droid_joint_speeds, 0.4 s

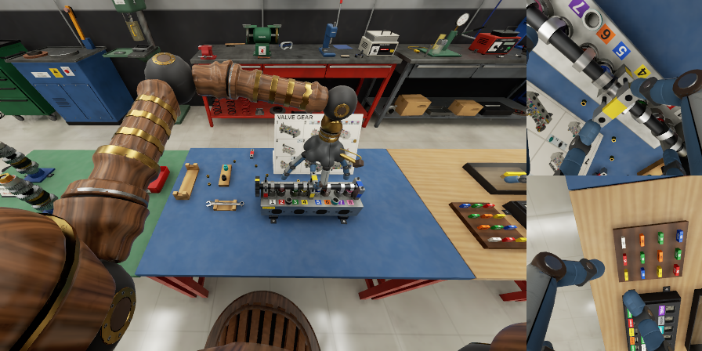R joints 93 106 -95 83 107 -87 31, 501 -796 258, 0 0 -100, 74 -67 0, 39, tips 0 -29 179, 145 0 158, 0 29 178, -140 0 163. L joints 14 104 -95 103 102 -82 97, 575 -105 201, 0 0 -100, -99 -17 0, 60, tips 0 40 178, 116 0 177, 0 -40 178, -116 0 177. Torso joints 274. Base. Head 10 48. Camera 113 9 697, 65 12 -75, 18 -98 0

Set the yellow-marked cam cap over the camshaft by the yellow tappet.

[0.00, 0.00, 0.00, 0.00, 0.00, 0.00, 0.00, 0.80, 0.000, 0.000, 0.000, 0.000, 0.000, 0.000, 0.000, 0.000, 0.000, 0.000, 0.000, 0.000, -0.01, -0.07, -0.06, 0.02, -0.10, 0.04, 0.02, 0.77, 0.000, 0.000, 0.000, 0.000, 0.000, 0.000, 0.000, 0.000, 0.000, 0.000, 0.000, 0.000, 0.000, 0.000, 0.000, 0.000, 0.00, 0.00]
